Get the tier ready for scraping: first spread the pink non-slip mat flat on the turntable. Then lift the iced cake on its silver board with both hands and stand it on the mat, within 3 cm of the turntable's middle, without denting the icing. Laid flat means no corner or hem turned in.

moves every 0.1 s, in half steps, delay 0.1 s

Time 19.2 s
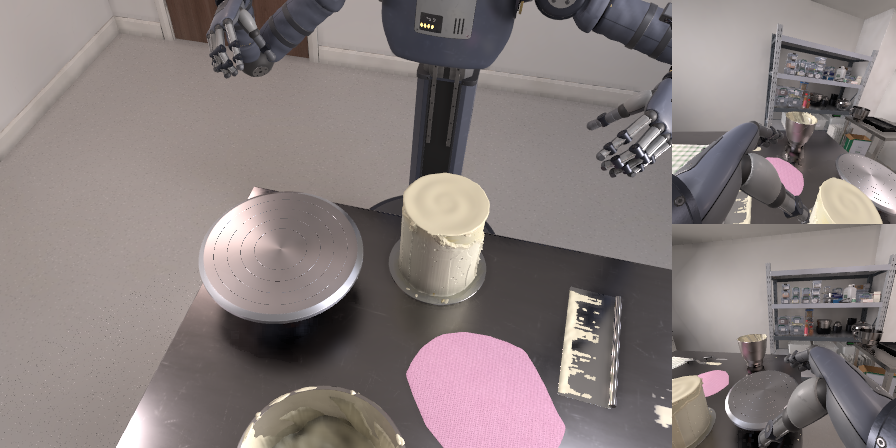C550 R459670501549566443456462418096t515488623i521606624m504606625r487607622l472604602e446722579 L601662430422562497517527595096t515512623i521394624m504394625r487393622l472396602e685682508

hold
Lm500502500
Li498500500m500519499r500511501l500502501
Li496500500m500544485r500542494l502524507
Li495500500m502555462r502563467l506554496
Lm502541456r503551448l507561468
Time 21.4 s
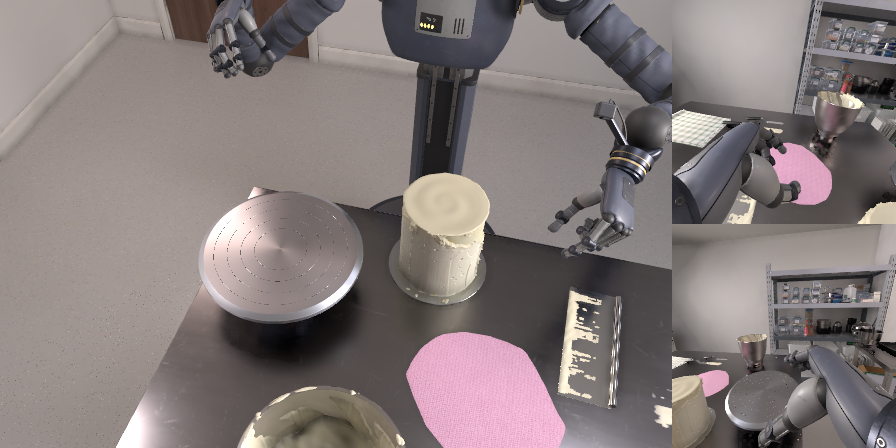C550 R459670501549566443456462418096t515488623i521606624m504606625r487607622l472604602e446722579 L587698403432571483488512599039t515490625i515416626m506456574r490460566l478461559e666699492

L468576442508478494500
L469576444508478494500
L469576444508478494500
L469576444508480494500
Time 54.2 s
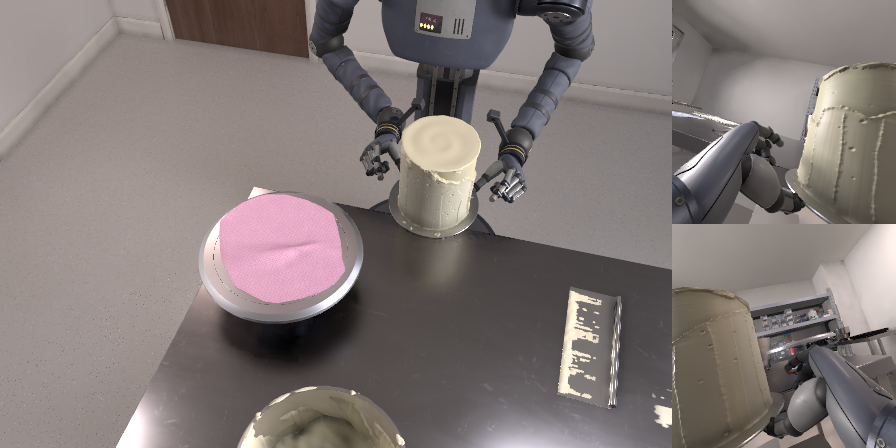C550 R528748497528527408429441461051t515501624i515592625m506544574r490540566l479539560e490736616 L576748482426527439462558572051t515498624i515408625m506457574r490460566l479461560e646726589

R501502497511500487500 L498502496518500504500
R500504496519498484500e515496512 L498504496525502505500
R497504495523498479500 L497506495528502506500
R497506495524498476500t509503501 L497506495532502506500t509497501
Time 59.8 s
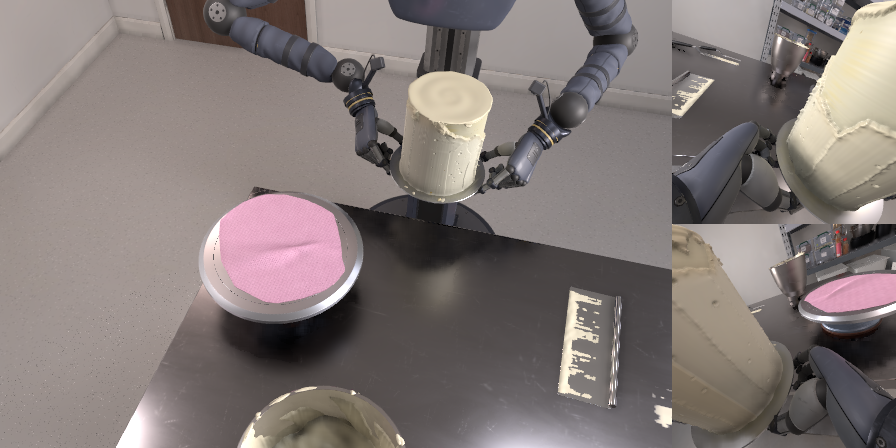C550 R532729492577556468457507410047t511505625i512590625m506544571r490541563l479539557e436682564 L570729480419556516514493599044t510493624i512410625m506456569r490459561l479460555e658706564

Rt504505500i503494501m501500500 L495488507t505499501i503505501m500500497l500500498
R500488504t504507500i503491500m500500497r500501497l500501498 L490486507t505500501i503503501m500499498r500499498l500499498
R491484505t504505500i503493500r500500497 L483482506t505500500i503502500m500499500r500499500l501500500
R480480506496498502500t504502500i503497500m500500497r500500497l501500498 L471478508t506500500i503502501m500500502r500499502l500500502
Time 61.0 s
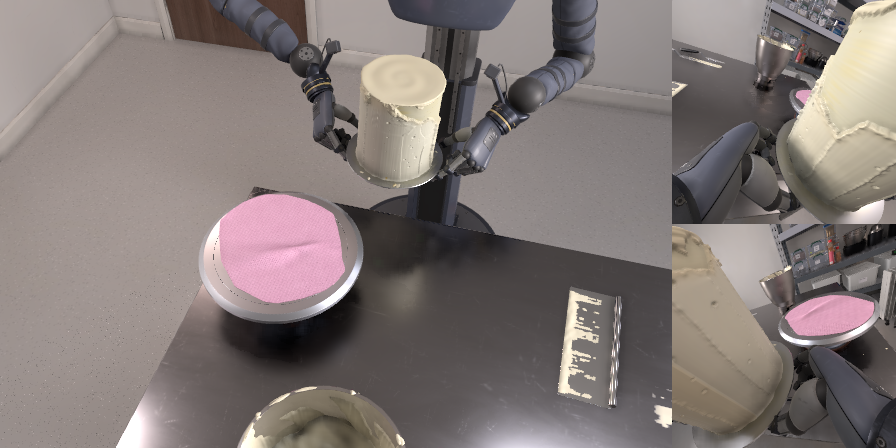C550 R504719493577555468457506410046t510506624i512590625m506544570r490541562l479540556e425658582 L542719481419556515515494599049t509496624i512408625m506457572r490460564l479460558e633719554

R426472457i503499500e492458502 L415470461t507489500i504514501m500500498r500499498l500500498e460512395
R432478447i503500500m500500501r500500501l500499501e492464484 L421476451t507487501i504516501m500500497r500500497e460506392
R438484440497498504500t505498500e493474470 L424480444496502502500t506493501i503511501l500500498e461496394
R442488435498498505500e496478457 L429484440496502500500t506497501i503506501m500500497r499500497l500500498e464488390
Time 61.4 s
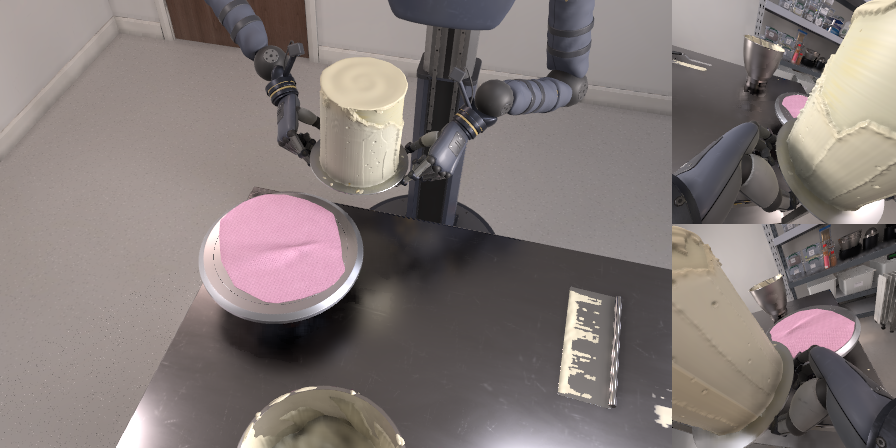C550 R487716483577555467457506410046t510506624i512590625m506544571r490540563l479539557e424652580 L525716471419556516515494599043t509492624i512412625m506457569r491459562l479460556e625720533

R446490433499498507500m500500501r500500501e496476448 L432482438495502498500t506499501i503504501m500500497l500499498e462480391
R446490431499498507500l500500501e499480445 L434484437495502496500t506500501i503502501l500499498e464468390
R446488431499498507500 L433482435495502496500t505500500m500499500r500499500e464458390
R446488431499498507500 L433482435t506500500i504502501m500500502r500499501l501501501e462452396
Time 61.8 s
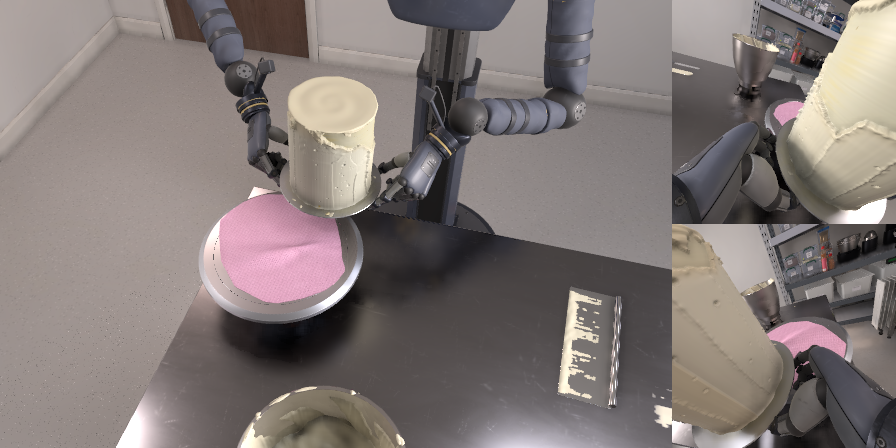C550 R474716468575558468458506410047t511505624i512591625m506544572r490540564l479539558e424649570 L512717456421559515515494599047t509495625i512409625m506457566r490459560l478459554e618714510

R446488431500498509500e508508453 L434480437495502498500t506498500i504505501m500500503r500500502e453452412
R447488433500498509500m500500501e509518457 L438478440494502496500t506499501i504504501m500500502r500500501e441458434
R451492440500500509500e510522459 L440480445494502496500r500500501l500500501e436462450
R461496450497500508500e511520461 L448488455494502496500t505501500i503503500m500500501
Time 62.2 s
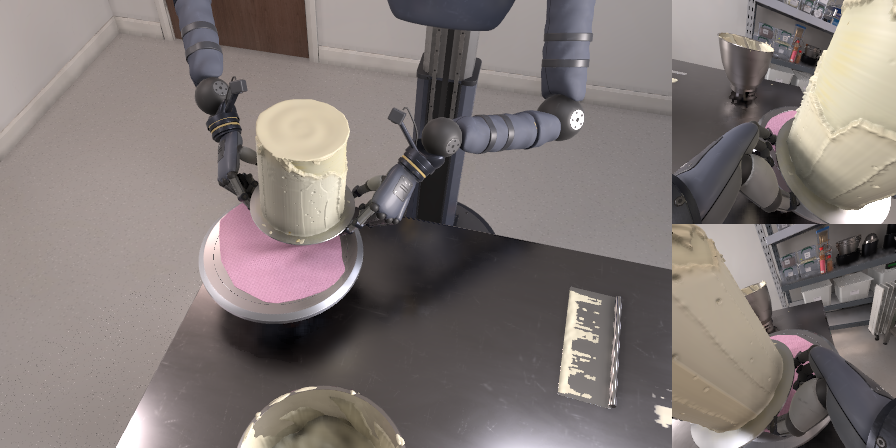C550 R461716453573561470458506410048t512505624i512591625m506544573r490540564l478539558e425653561 L499717441423562515515494599047t510495624i512409625m506456569r490459561l479460555e607706496

R473502460497498508500r500500501 L459496467494502496500i503502500r500500501l500500501
R485510472497498508500 L473502482495502498500t505497500i503505501
R496514484499498507500 L483504493495502498500t506497501i504505502m500500499
R504508494499498507500 L489498501495502498500t506499501
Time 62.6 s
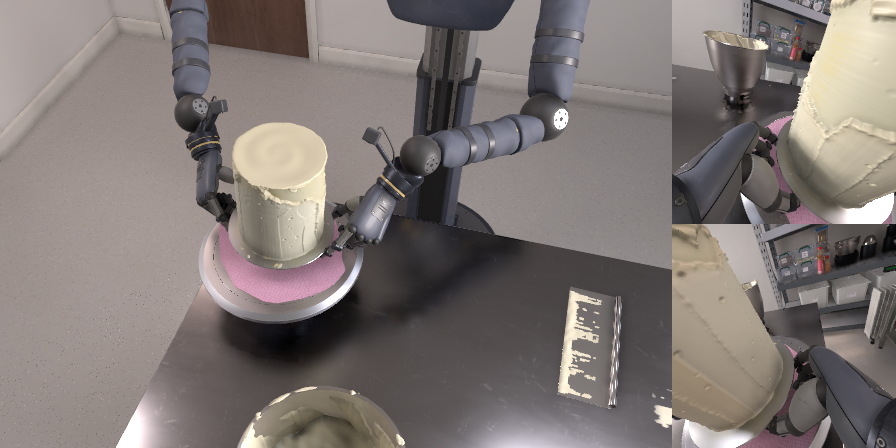C550 R453721446571564471458506410048t512505624i512592625m506544573r490540565l478539558e428657555 L492722434426565515515494599048t509495624i512407625m506456570r490459562l478460556e600702492

R508498498497498508500 L492492506495502498500t506500501i504504501m501500500
L495484507i504505501m500500501
L496480509496502500500t506493499i503509501
L495480507t507488499i504513501m500500498r500499498l500499498
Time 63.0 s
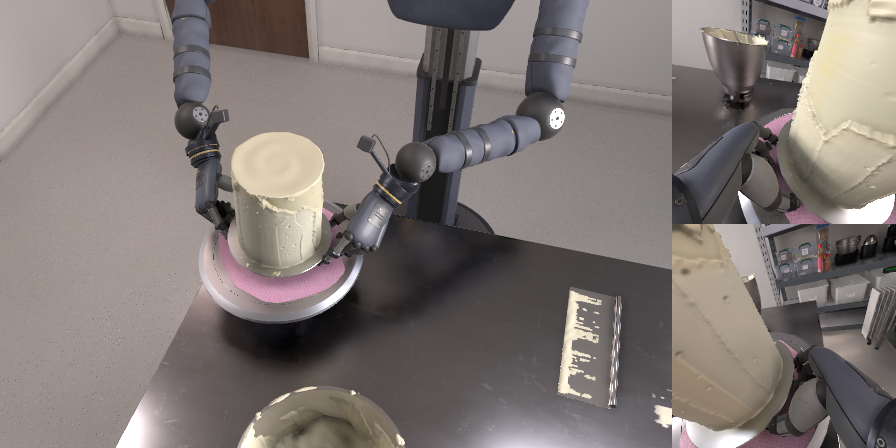C550 R453723445569566472458505410048t512505624i512592625m506544573r490540565l478539558e428658554 L491724433427567514515495599049t509496624i512408625m506456570r490459562l478460556e600702492

Lt507487499i504515501m500500497r500500497l501499498
Lt506493500i503509501r500500497l501499498
R507486501497500504500 Lt506498500i503506501m500500497r500499497l500499498
L496482509497500504500t506499501i503504501m500499498r500499499l500500499
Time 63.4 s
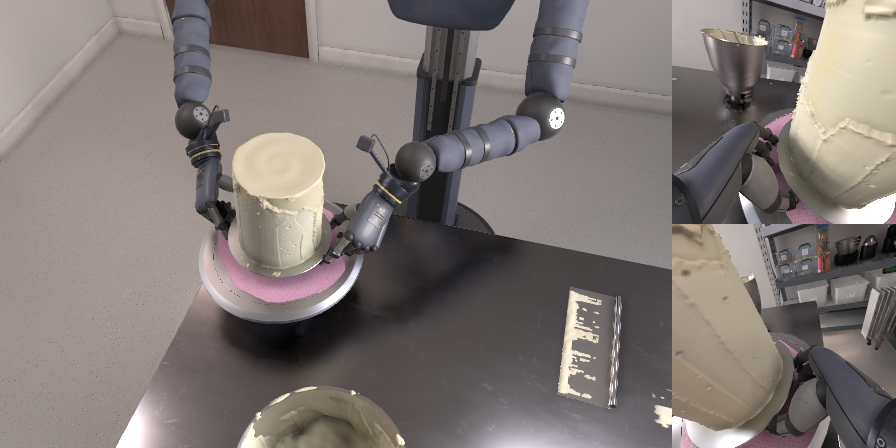C550 R453723445569566472458505410048t512505624i512592625m506544573r490540565l478539558e428657554 L492724433428568514514495599044t509492623i512410625m506456567r490459559l479459554e599702492

R505488502497502504500 L497484508496498502500t506500501i503503501m500500501r500500501l500501500
R504490503497506504500 L499486507496496502500i503502501m500500503r500501502l501501502
R504490503497506504500 L501488506498494501500t506500500m500501504r500501503l501501502
R503490501497506504500 L501488506497494499500i503502500l500501503
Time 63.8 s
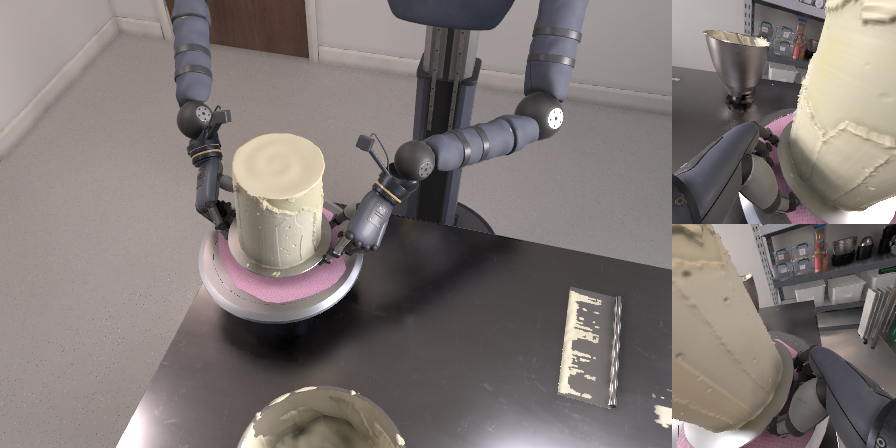C550 R453724446567567470455505411049t511504624i512591625m506544573r490540565l478539558e428656554 L492724433427568511512496599047t508494623i513409625m506456568r490459560l479460554e599703494

R503492501497508504500 L503490505497494499500m500500502r500500502
R501492502497506504500 L503490505500494500500m500500502r500500502l500500502
R501492502497506504500 L502490504500494500500
R498492501497506504500 L502490504498494501500i502503501
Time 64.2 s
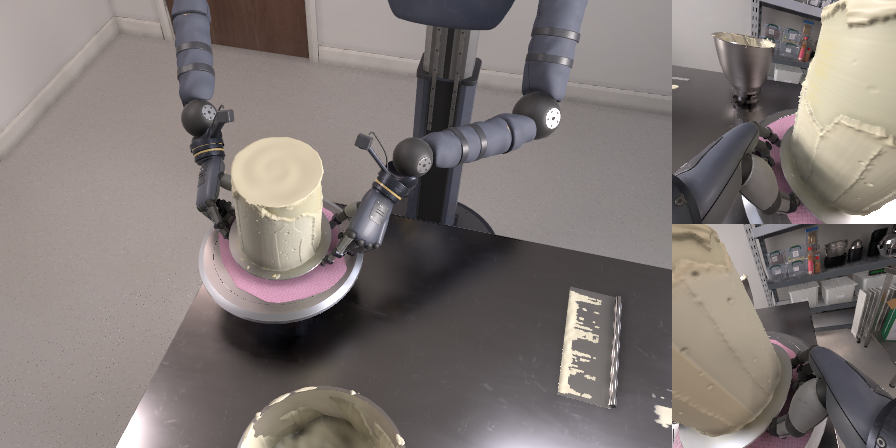C550 R452724446565568467451505413050t513503624i512591625m506544573r490540565l478539558e427653554 L492724433428569508507496600048t508495623i514407625m506457571r490459563l478461557e598704495

R499494503497506504500t501502500i503497501 L503494505499496498500m500500501r500500501
R501494502497506504500 L502494504500494500500t507500500l500500501
R501492502 L502496504500494500500m500500501
R498492501499504503500 L504500503499494498500t505504502i500499500m500500503r500500502l500500502
